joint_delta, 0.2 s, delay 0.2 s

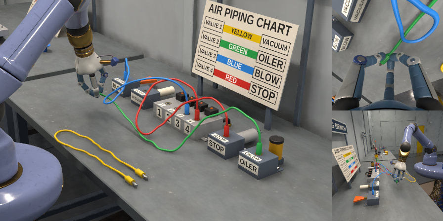R joints -30 45 47 95 126 -48 64, 342 486 75, 21 19 -96, -78 -56 -28, 8, tips 0 -14 145, 10 8 144, -1 9 142. Torso joints 531. Base. Camera 273 -1147 714, 17 90 -40, 98 -18 1

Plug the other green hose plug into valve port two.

R520394480630397538479503t500522487i477484481m515482484 B500500500
